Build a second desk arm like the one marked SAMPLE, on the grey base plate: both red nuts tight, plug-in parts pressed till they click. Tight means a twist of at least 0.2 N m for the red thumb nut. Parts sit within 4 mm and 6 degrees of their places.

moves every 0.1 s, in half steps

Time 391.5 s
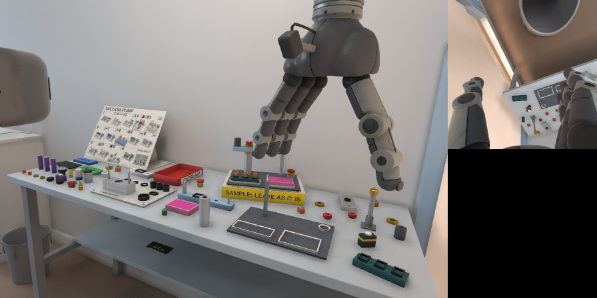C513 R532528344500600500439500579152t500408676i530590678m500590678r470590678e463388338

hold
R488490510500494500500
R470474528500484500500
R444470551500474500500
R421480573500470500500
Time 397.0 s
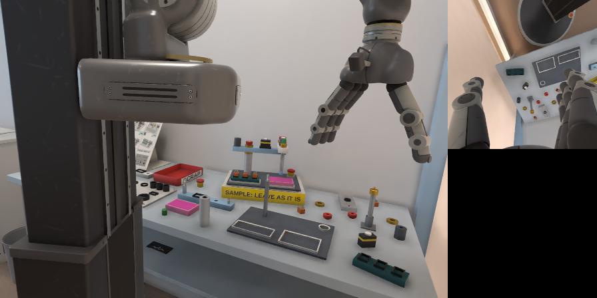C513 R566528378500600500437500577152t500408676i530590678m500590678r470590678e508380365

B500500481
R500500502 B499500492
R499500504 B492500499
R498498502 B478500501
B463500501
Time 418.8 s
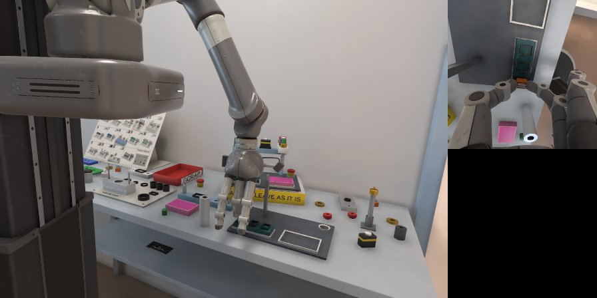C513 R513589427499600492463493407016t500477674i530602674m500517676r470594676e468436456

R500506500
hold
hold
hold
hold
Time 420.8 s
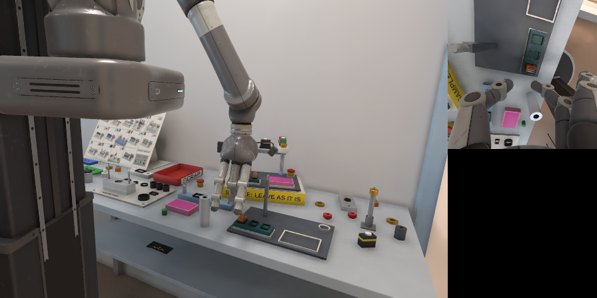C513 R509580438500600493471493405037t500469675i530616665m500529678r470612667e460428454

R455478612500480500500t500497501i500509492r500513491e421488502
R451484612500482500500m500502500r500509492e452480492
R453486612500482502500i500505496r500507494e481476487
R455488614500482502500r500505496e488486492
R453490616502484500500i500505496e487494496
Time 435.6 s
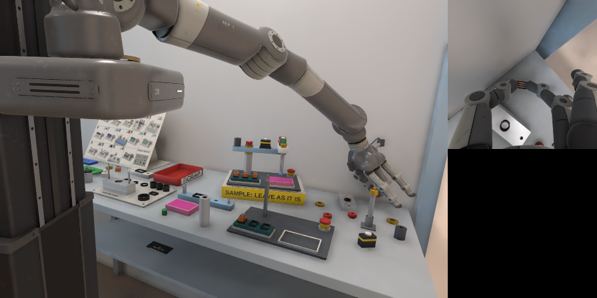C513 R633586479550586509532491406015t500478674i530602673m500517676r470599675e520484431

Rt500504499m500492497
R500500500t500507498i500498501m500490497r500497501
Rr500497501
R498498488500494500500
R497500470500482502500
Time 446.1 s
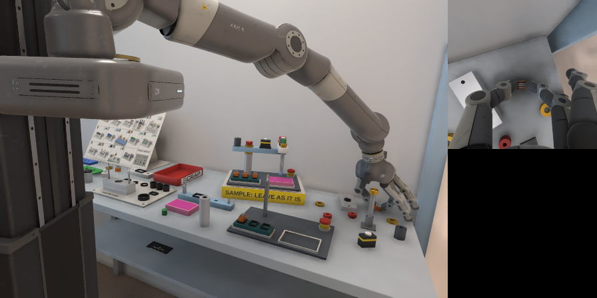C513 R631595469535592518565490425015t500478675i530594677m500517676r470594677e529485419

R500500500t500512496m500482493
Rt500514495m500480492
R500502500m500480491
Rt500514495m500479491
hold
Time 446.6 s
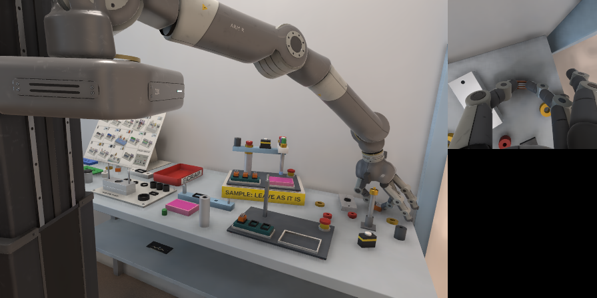C513 R631595469535592518565490425014t500479675i530595676m500516676r470595677e529485419

hold
Rt500513495m500481492
R498500498t500506498m500491497
R498498498t500499500m500501500
R500498500t500498500m500502500
Rt500497500m500502500
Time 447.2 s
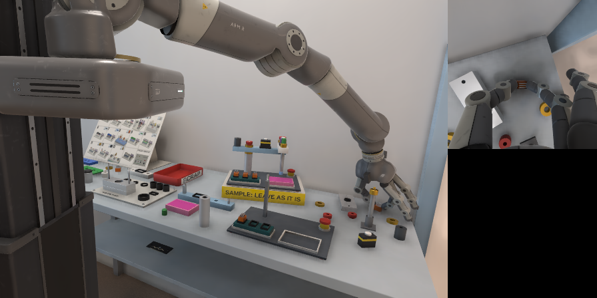C513 R631595469534592518565490425016t500478675i530595676m500518677r470595677e529484419

R500496500t500496500m500503500
R500488500t500492500i500511495m500508500r500511494
R500480500t500494500i500517491m500508501r500517491
R500470500i500517490m500507501r500519489
R500458500i500516489r500516489
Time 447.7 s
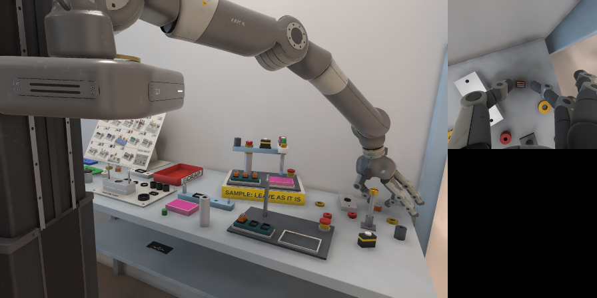C513 R631591469535592518565490425032t500470675i530609669m500526678r470610669e529479420

R500460498i500513490r500512491
R500466498i500510493r500510492
R500482500i500507495
Rr500503497
Ri500501499
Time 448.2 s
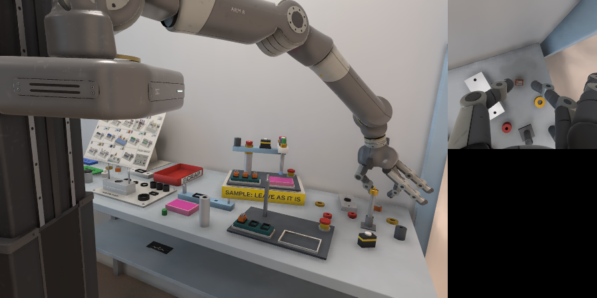C513 R631584469534592518565490425034t500470675i530624657m500528678r470624658e529472421

hold
Rr500504497
Ri500502498
Rr500503497
hold
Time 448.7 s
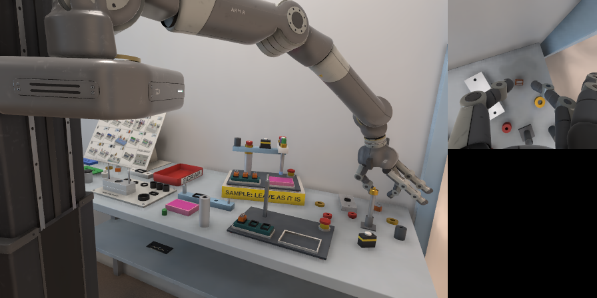C513 R631584469534592518565490425034t500470675i530623659m500528678r470625657e529472421

R498494498
R496470499
R489446496
R469440487
R448446481
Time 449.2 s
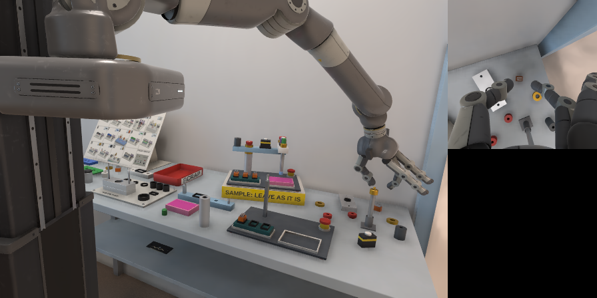C513 R628574467535592518565490425034t500470675i530623659m500528678r470625657e527458422

R435456475498498500500
R421470469
R411480465498498502500
R404488462500498502500
R397494459500496502500
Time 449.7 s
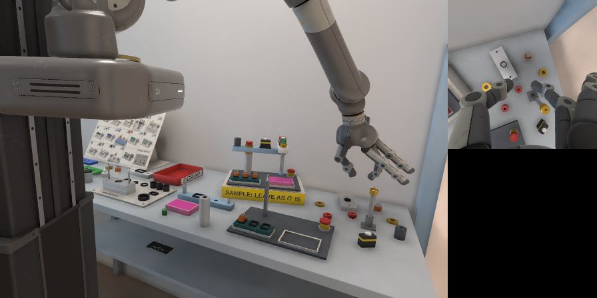C513 R605566459535592519567490426034t500470675i530623659m500528678r470625657e519431418

R395502458
R395506458498498502500
R395514460498498502500
R399524459
R410544463500498502500
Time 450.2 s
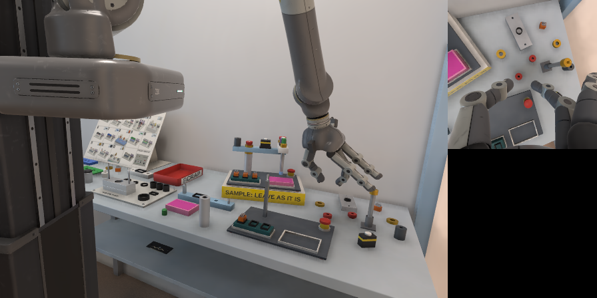C513 R576569447534592519568489428034t500470675i530623659m500528678r470625657e515417411

R426562470500496502500
R454568482
R483558493
R496532499
hold
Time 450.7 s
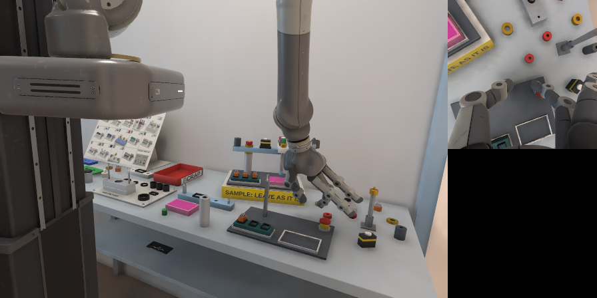C513 R565584443533592520570490429035t500470675i530623659m500528678r470625657e522425408

hold
R500500500 B501500500
B510500500
B524500500
B537500500
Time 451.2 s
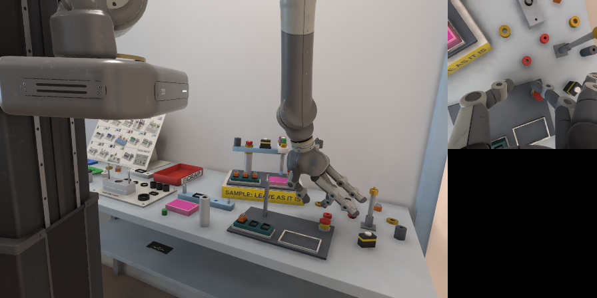C513 R569583442534592520570490429035t500470675i530623659m500528678r470625657e527425408

B541500499
B536500499
B522500500
hold
hold
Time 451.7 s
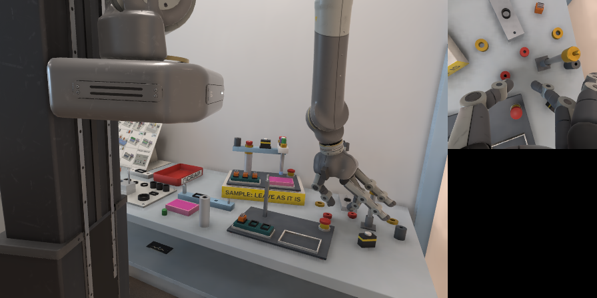C513 R585584440533592520570490429035t500470675i530623659m500528678r470625657e542425406

hold
hold
hold
hold
hold
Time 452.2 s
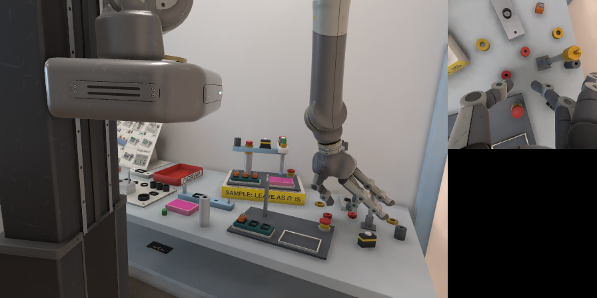C513 R585584440533592520570490429035t500470675i530623659m500528678r470625657e542425406

hold
R502468500t500499500i500502498
R502434502t500502500i500501499m500496499r500498502
R512406508498500502500t500499500i500502498m500501500r500500501
R525396516497502505500t500502500i500502498m500496499r500498502
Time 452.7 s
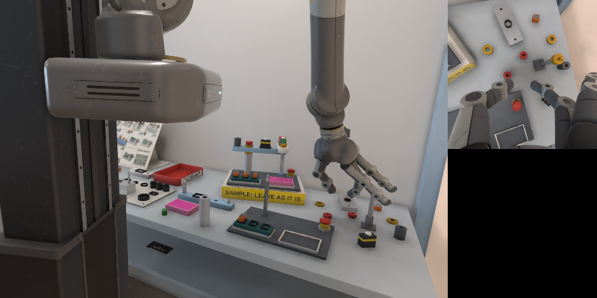C513 R586571441533592520570490429033t500470675i530622660m500526677r470624657e535415405

R557418535495504505500t500500501i500504496m500501501r500500499
R584454552493504507500
R598492562493504507500r500503497
R600522562493506507500i500505496
R593538557493504505500
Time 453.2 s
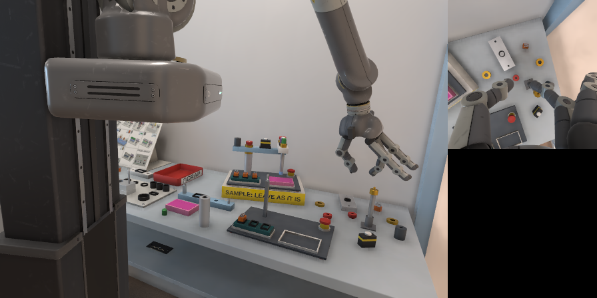C513 R608562454527595513567491426034t500470676i530622659m500527678r470621660e529421421

R586544552494502503500i500503497
R575550546496504503500r500505496
R565554537496504503500
R557556535496504503500r500502498
R543560525498502502500
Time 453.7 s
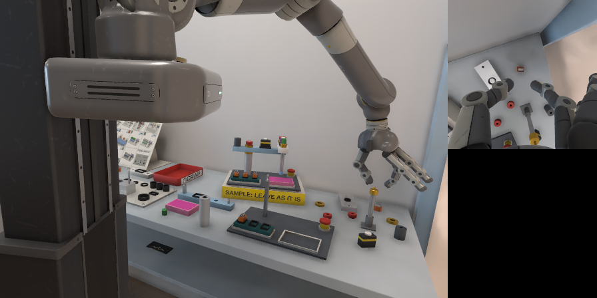C513 R626574466523597507565490425034t500470676i530625656m500527678r470625657e537452430

R527562514500502500500
R513546504
R504524499500500498500
R502508500
R500504498
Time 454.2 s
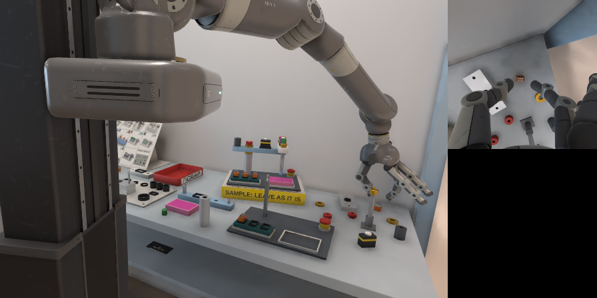C513 R631586469522597506565490424034t500470676i530625656m500527678r470625657e540466429

R502502498502500500500
R500500500
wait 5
R500500498
hold
hold
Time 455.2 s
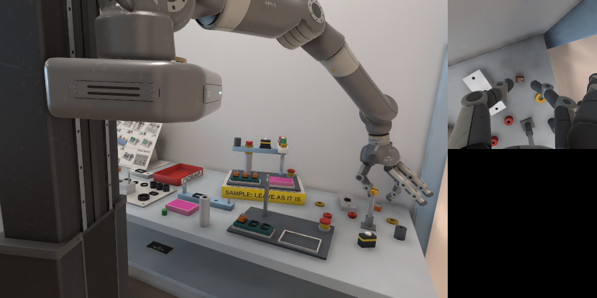C513 R631586469522597506565490424034t500470676i530625656m500527678r470625657e540466429

hold
R500518498
R500536498
R500544498
R500540500t500501500m500499500
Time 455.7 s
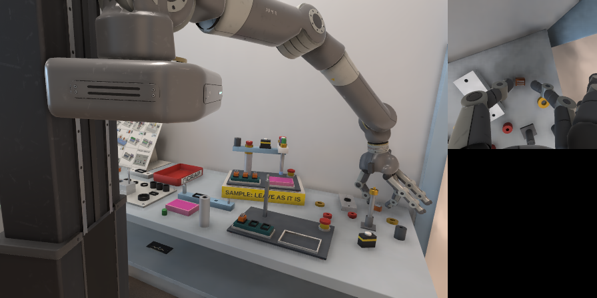C513 R631593468522597506565490424034t500470676i530625656m500527678r470625657e541471429

R500530500t500504499i500498502m500494499r500498501
R500518500t500503500i500500501m500497500r500500499
R500512498t500505499i500498501m500494498r500499501
Rt500511497i500496504m500486495r500497503
Rt500517494i500493506m500475490r500495504
